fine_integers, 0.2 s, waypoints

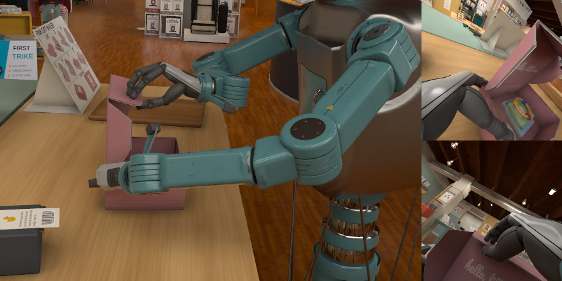R 556 107 1008, 83 24 -50, 52 0 85, 13, tips 15 33 124, 23 58 126, 5 64 127. L 575 154 855, -33 -87 -36, -94 26 24, 96, tips 15 12 123, 22 -106 124, 4 -106 125. Base. Camera 585 1303 1310, -15 -94 -31, -99 14 6
55595,10682,100818,15378,17588,11289,1314,1537,3297,12384,2278,5804,12629,467,6418,12665,57465,15371,85524,13342,-14850,6234,9600,1535,1213,12288,2157,-10589,12412,381,-10645,12482,0,0,0

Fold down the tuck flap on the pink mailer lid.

55966,10844,98930,15474,17727,11166,4202,1540,1485,12330,2124,7751,12422,465,7579,12395,57501,15416,85455,13338,-14840,6231,9600,1451,1158,12292,2151,-10577,12416,366,-10457,12509,-1,6,1
